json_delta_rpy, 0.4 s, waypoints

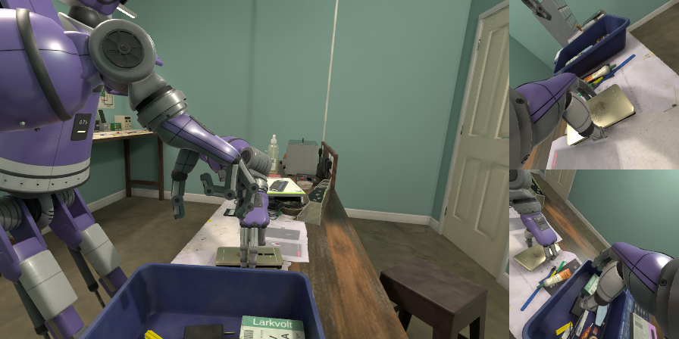R 480 -265 192, 0 0 -100, 94 34 0, 72, tips 15 3 125, 24 91 126, 7 90 125, -10 40 66. L 505 -69 21, 1 -5 -100, -23 97 -5, 70, tips 15 -5 124, 24 -90 126, 7 -91 125, -10 -44 56. Base. Camera 598 -627 329, -15 97 -20, 99 16 5

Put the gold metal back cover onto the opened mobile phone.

{"right": {"position": {"x": 0.1, "y": 0.0, "z": 0.0}, "thumb": {"thumb_x": -0.1, "thumb_y": 0.1, "thumb_z": 0.0}, "index": {"index_x": 0.0, "index_y": -0.1, "index_z": 0.0}, "middle": {"middle_x": 0.0, "middle_y": -0.2, "middle_z": 0.0}, "ring": {"ring_x": 0.0, "ring_y": -0.4, "ring_z": -0.1}}, "left": {"position": {"x": 0.2, "y": -0.1, "z": -7.4}, "grip": 0.58, "thumb": {"thumb_x": 0.4, "thumb_y": -10.2, "thumb_z": -0.1}, "index": {"index_x": -0.4, "index_y": 5.7, "index_z": 0.4}, "middle": {"middle_x": -0.1, "middle_y": 4.3, "middle_z": -0.1}, "ring": {"ring_x": 0.0, "ring_y": 0.4, "ring_z": 0.0}}, "base": {"forward": -0.1, "left": -0.2, "turn_left": 0.0}}
